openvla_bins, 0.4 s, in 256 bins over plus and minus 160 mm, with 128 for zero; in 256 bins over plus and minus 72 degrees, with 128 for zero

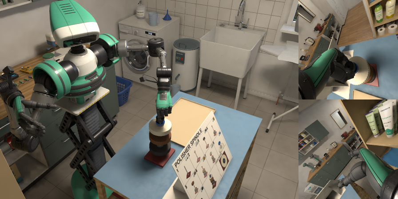R -351 61 884, 95 26 15, -4 61 -79, 96, tips 15 -12 123, 21 106 124, 4 106 125, -13 107 122, -28 104 102. L 54 89 1258, 2 81 59, 5 -59 81, 21, tips 17 -21 124, 15 -72 125, 7 -44 65, -10 -41 58, -22 -41 53. Base. Camera 1076, -2 -81 -58

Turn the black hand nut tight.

128 128 128 128 128 128 255 128 128 128 128 128 128 128 128 128 128 128 128 128 128 128 128 128 128 129 190 173 17 128 128 128 128 128 128 128 127 127 128 127 127 128 127 127 128 128 128
